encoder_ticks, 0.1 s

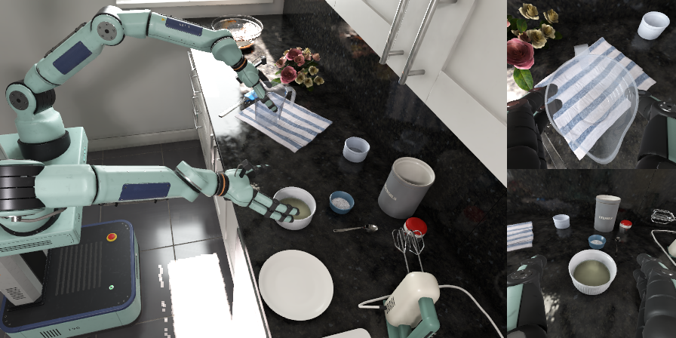R joints 51 30 49 107 34 -18 23, 783 -367 129, 90 8 -42, 9 -100 0, 152, tips 0 -91 177, 15 90 178, -15 90 178. L joints -22 51 -17 59 -27 42 94, 898 108 116, 64 -4 -77, -6 -100 0, 114, tips 0 70 177, 15 -68 178, -15 -65 178. Torso joints 435. Camera 497 -1004 913, 22 67 -71, 97 -25 6
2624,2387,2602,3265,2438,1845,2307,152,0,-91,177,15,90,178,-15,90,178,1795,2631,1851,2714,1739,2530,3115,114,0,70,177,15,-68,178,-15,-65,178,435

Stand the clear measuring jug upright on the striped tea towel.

2610,2431,2591,3240,2425,1830,2301,150,0,-87,177,15,85,178,-15,85,178,1794,2628,1850,2717,1739,2528,3116,114,0,71,177,15,-69,178,-15,-66,178,434
